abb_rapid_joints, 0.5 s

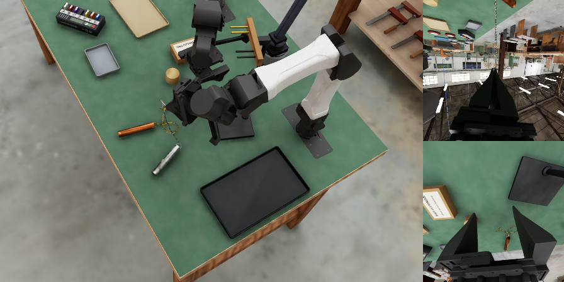R joints 54 31 68 79 90 50, 260 33 108, 3 3 -100, -7 100 2, 75. L joints 3 1 104 22 38 -39, 470 160 215, 45 -81 -38, 89 43 13, 2. Camera 727 698 1155, -29 -38 -88, -87 48 8
T_ROB_R: MoveAbsJ [54.2,30.7,68.2,78.9,90.3,50.4], vmax, fine, tool0;
T_ROB_R: g_MoveTo 75.0;
T_ROB_L: MoveAbsJ [3.3,1.1,103.7,22.4,38.5,-39.1], vmax, fine, tool0;
T_ROB_L: g_MoveTo 2.3;

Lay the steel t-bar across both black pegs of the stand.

T_ROB_L: MoveAbsJ [0.4,-2.5,86.3,45.1,44.6,-58.5], vmax, fine, tool0;
T_ROB_L: g_MoveTo 0.0;
